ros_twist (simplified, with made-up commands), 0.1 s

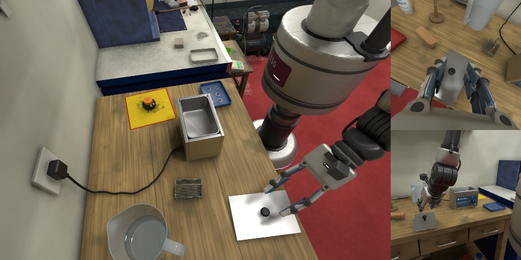R 354 450 105, 69 19 -69, 26 -97 0, 48. Camera 588 541 595, -12 -56 -82, -98 21 0

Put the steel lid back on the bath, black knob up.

twist: {linear: {x: 0.052, y: 0.028, z: -0.102}, angular: {x: 0.00, y: 0.00, z: 0.00}}
gripper: {position: 0.048}
